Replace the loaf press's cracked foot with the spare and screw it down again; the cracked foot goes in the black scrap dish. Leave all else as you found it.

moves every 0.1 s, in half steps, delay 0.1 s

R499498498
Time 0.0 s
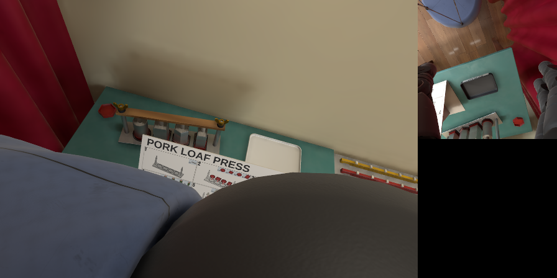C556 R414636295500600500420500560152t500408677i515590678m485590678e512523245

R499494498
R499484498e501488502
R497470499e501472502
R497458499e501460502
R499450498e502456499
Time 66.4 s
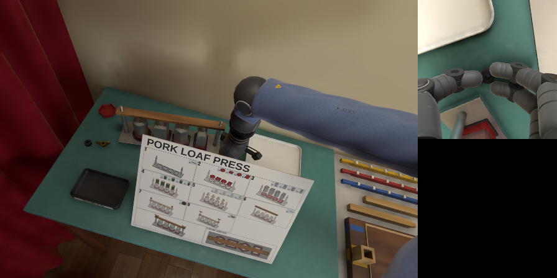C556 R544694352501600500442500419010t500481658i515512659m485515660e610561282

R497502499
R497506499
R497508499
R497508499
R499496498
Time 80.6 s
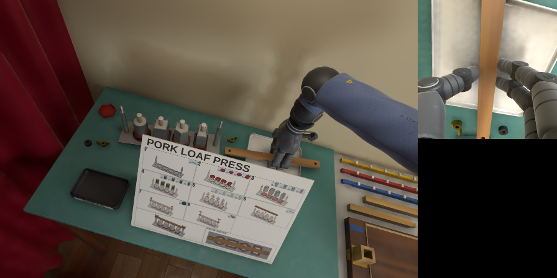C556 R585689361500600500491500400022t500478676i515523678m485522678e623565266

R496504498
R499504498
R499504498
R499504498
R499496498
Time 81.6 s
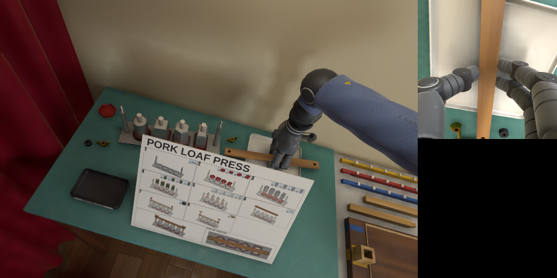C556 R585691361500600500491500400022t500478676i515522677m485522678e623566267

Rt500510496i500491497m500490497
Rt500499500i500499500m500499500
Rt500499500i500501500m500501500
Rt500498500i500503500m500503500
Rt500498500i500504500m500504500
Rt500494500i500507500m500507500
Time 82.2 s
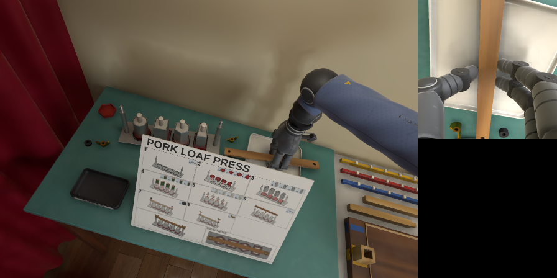C556 R585691361500600500491500400027t500475676i515524678m485524678e623566267

Ri500505500
Rm500504500
Rt500498500m500501500
hold
R497484499t500491500i500509500m500508500
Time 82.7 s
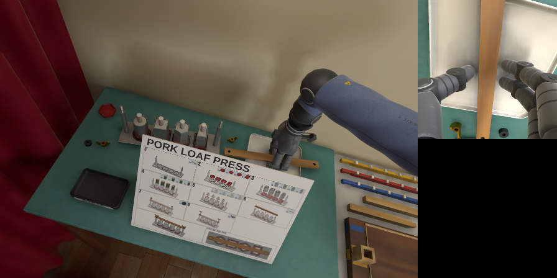C556 R585691361500600500491500400039t500469676i515530678m485530678e623566266

R497464499t500489500i500511500m500511500
R484442500
R459432505t500495500
R434428510
R417434515e467464535
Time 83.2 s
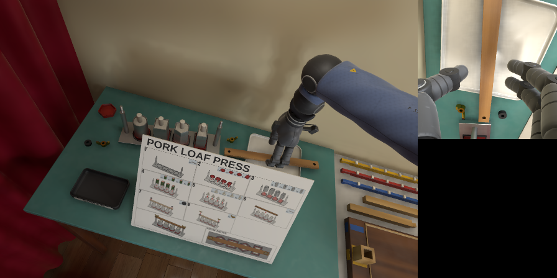C556 R580679362500600501491501400060t500458676i515540678m485541678e622562266

R409436515e463462540
R408438516e461466541
R407438514e458464540
R407438514e447444540
R407438514e444440539
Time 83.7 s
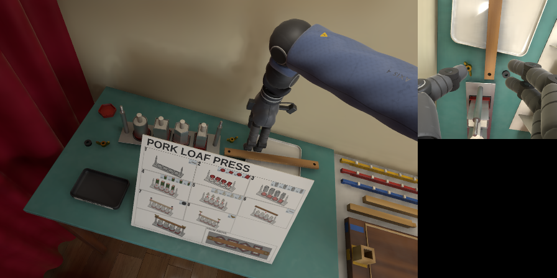C556 R556663366500600500491500400061t500458676i515541678m485541678e612551275

R407438514e447454537
R405450515e449472540
R401470515e446482547
R394492517
R393510518
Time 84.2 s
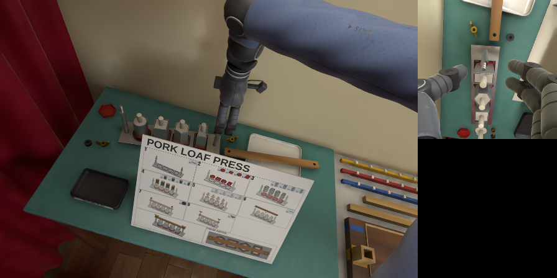C556 R531652370500600500491500400061t500458676i515541678m485541678e597539286

R397520517
R407522514
R421518511e453512543
R439512507
R461506504
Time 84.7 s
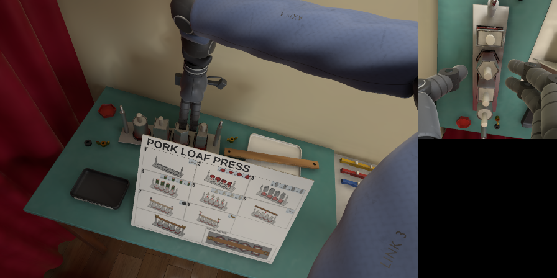C556 R508657375501600500491500400061t500458676i515541678m485541678e582540300

R482502501
R495498499
hold
hold
hold
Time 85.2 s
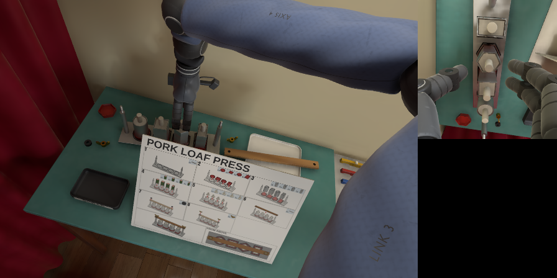C556 R504658375500600500491500400061t500458676i515541678m485541678e579541303

R497514499
R497532499
R499548498
R499554498
R498550497
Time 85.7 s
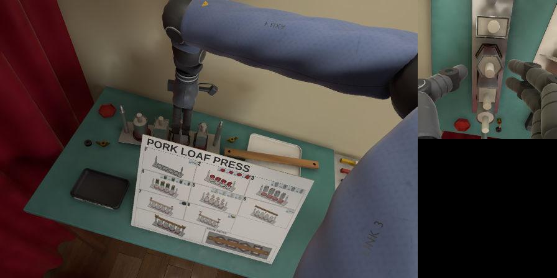C556 R504666375500600500491500400061t500458676i515541678m485541678e579545304

R496538498e497520511
R497528499e498516508
R499520498
R498512497
hold
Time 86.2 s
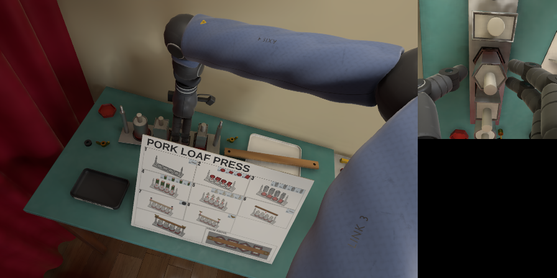C556 R504675375500600500491500400061t500458676i515541678m485541678e579551307

hold
Rt500504500i500496500m500496500
R497498499t500505500i500495500m500495500
Rt500505500m500495500
Rt500505500i500495500m500495500
Rt500505500i500495500m500495500
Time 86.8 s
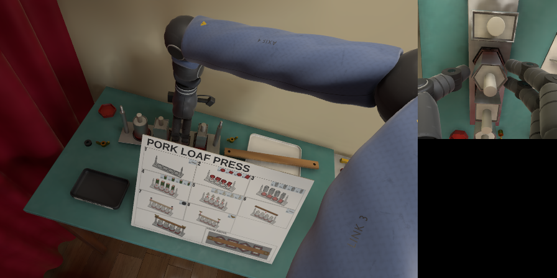C556 R504675375500600500491500400051t500463677i515536678m485536678e579551307

Rt500505500m500495500
Rt500505500i500495500m500495500
Rt500499500i500496500m500499500
Rt500499500i500500501
Rt500505499i500498500m500495499
Rt500511497i500495498m500492498
Rt500514496i500491497m500490497
hold
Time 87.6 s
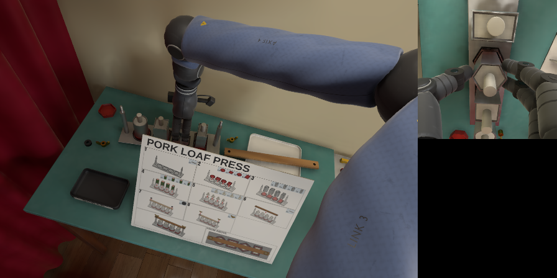C556 R504675375500600500491500400043t500466677i515531678m485533678e579551307

Rm500490497
Rt500512497m500490498
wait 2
R497476499
R497454499
R498442497
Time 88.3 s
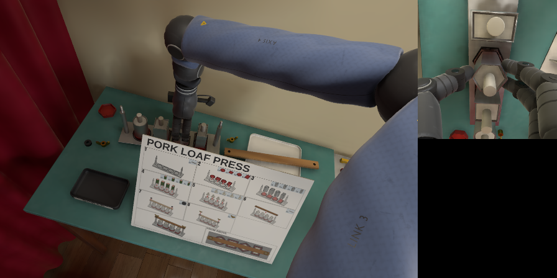C556 R504673376500600500491500400042t500467676i515530678m485533678e580549306

R498442497
R499442498
R498440501e494468490
R497436499e493464488
R492434498e482448485
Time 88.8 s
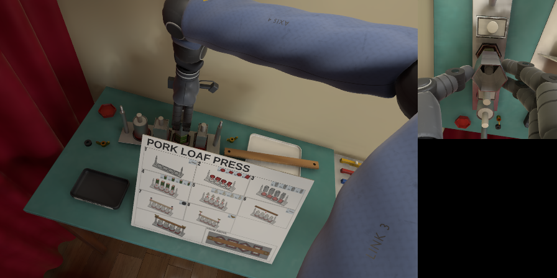C556 R504659375500600500491500400042t500467676i515530678m485533678e580542303

R463438496e461438492
R430446490e445452508
R404466481e442478524
R396488474e444496532
R399512463e452508532
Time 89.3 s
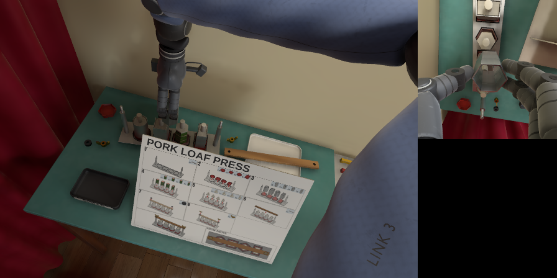C556 R489646373500600500491500400042t500467676i515530678m485533678e566529304

R407530450e461518532
R421550442
R433562439
R444572438
R450576436
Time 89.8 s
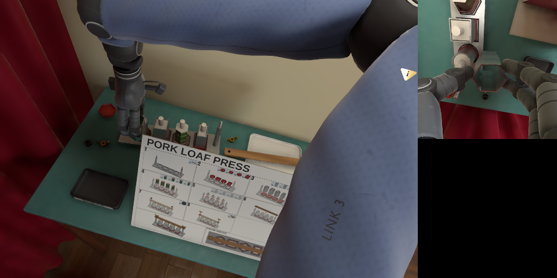C556 R468658360501600501491501400042t500467676i515530678m485533678e558536313

R462576450e485548530
R478572469e487546526
R489558485e495540519
R497544495e501534513
R500522500
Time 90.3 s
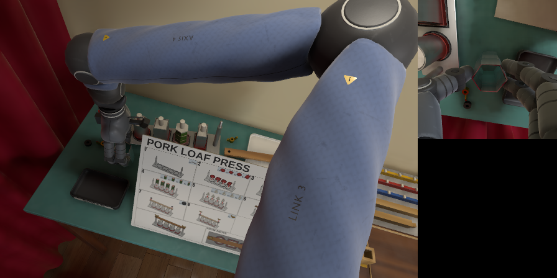C556 R461677351500600500491500400042t500467676i515530678m485533678e554546319

hold
hold
hold
hold
R496500500
R496502500
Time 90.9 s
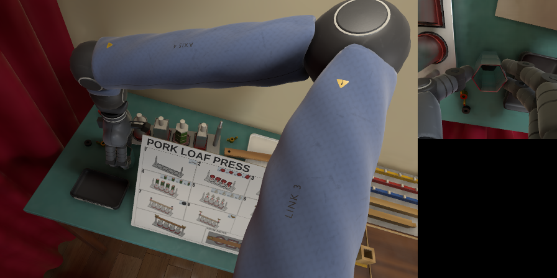C556 R461679351500600500491500400042t500467676i515530678m485533678e554547319

R497504499
R497506499
R496508498
R498506497
R499496498
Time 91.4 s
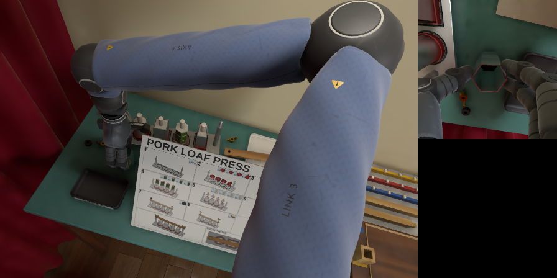C556 R461680351500600500491500400041t500467676i515530677m485532678e554549320

hold
R497498499
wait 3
Rt500509498i500494499m500492498
Rt500503500i500498500m500497500
Rt500499500i500501500m500501500
Rt500498500i500502500m500502500
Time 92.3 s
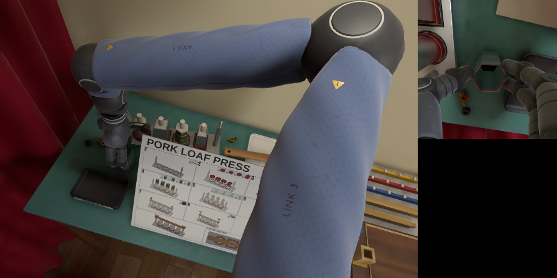C556 R461680351500600500491500400043t500467677i515531678m485533678e554549320

Rt500497500i500503500m500503500
Rt500496500i500504500m500504500
hold
Ri500503500
Ri500503500
Rt500499500
